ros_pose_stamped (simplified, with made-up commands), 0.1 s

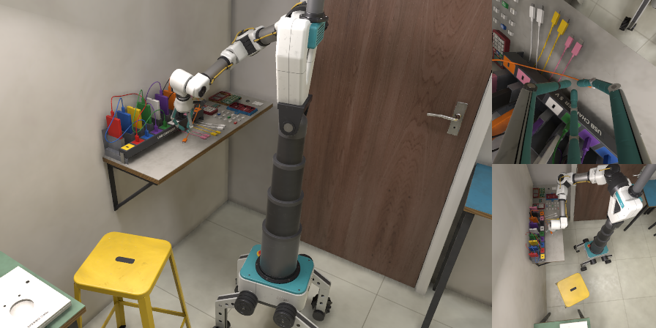R 526 -193 879, 15 -37 -92, 15 93 -35, 14, tips 0 -14 199, 12 7 200, -11 7 200. Base. Camera -279 1321 1737, 27 -81 -52, -94 -34 4
pose: {position: {x: 0.5264, y: -0.1926, z: 0.8794}, orientation: {x: 0.061, y: 0.977, z: -0.183, w: 0.091}}
gripper: {position: 0.0142}
thumb: {thumb_x: 0.0000, thumb_y: -0.0135, thumb_z: 0.1995}
index: {index_x: 0.0121, index_y: 0.0070, index_z: 0.1998}
middle: {middle_x: -0.0112, middle_y: 0.0067, middle_z: 0.1999}
base: {forward: 0.0000, left: 0.0000, turn_left: 0.000}

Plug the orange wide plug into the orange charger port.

pose: {position: {x: 0.5274, y: -0.1941, z: 0.8776}, orientation: {x: 0.158, y: 0.971, z: -0.160, w: 0.077}}
gripper: {position: 0.0130}
thumb: {thumb_x: 0.0000, thumb_y: -0.0126, thumb_z: 0.1995}
index: {index_x: 0.0110, index_y: 0.0060, index_z: 0.1997}
middle: {middle_x: -0.0116, middle_y: 0.0069, middle_z: 0.2000}
base: {forward: 0.0001, left: 0.0000, turn_left: 0.000}
